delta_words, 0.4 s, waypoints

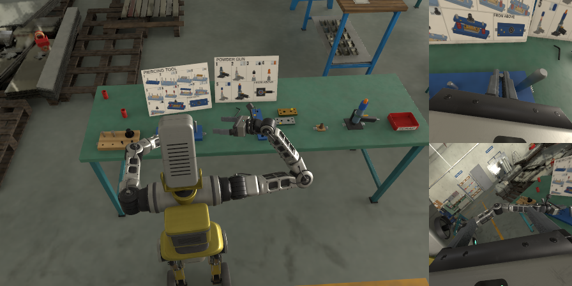R 16 1018 890, -95 20 24, 30 36 88, 110. L -186 1439 1261, 18 55 82, 98 -1 -21, 9. Base. Camera 1518, -1 79 61, 100 1 0

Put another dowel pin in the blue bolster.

R right 0 L down 6 away 1 tipaway 0 close 9
